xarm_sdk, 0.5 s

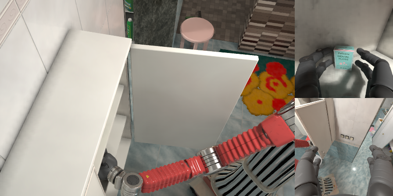R 346 -95 418, 42 77 -48, 90 -43 10, 126, tips 18 -74 147, 18 74 147, -18 74 147, -18 -74 147. L 398 835 47, 94 32 -14, 32 -95 0, 63, tips 18 40 147, 18 -39 146, -18 -40 146, -18 39 146. Camera -82 886 1093, 44 -31 -84, -55 -84 2
right.set_servo_cartesian([346.5, -94.5, 418.1, 168.7, -60.8, 74.6])
right.set_gripper_position(850)
right.move_thumb(18.4, -73.8, 146.7)
right.move_index(18.4, 73.6, 146.7)
right.move_middle(-18.4, 73.6, 146.7)
right.move_ring(-18.4, -73.6, 146.7)
left.set_servo_cartesian([398.2, 835.5, 47.2, 178.3, -81.8, 20.6])
left.set_gripper_position(425)
left.move_thumb(18.4, 39.7, 146.6)
left.move_index(18.4, -39.3, 146.3)
left.move_middle(-18.4, -39.5, 146.3)
left.move_ring(-18.4, 39.5, 146.4)

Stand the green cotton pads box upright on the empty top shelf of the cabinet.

right.set_servo_cartesian([346.8, -94.7, 418.0, 168.7, -60.8, 74.6])
left.set_servo_cartesian([403.3, 837.3, 47.4, 178.6, -81.7, 20.4])
left.set_gripper_position(359)
left.move_thumb(18.4, 34.5, 146.6)
left.move_index(18.4, -34.1, 146.3)
left.move_middle(-18.4, -34.5, 146.3)
left.move_ring(-18.4, 34.5, 146.4)
